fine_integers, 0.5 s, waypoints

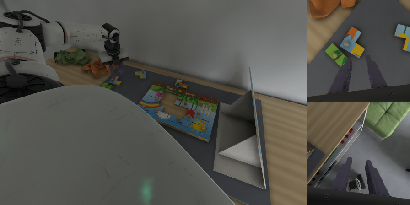R 360 -271 305, 22 -12 -97, -49 -87 0, 34. L 328 723 79, 3 21 -98, 98 -17 0, 34. Base. Head 55 47. Camera 116 65 571, 39 56 -73, 82 -57 0
36040,-27094,30461,29583,-7782,3744,3399,32782,72300,7912,-22947,-19241,-2399,3401,0,0,0,9607,8194

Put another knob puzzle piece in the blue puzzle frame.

36025,-27082,30462,29597,-7785,3770,3398,30683,77772,5706,-22576,-19318,-2712,3401,-1,0,-3,9605,8193
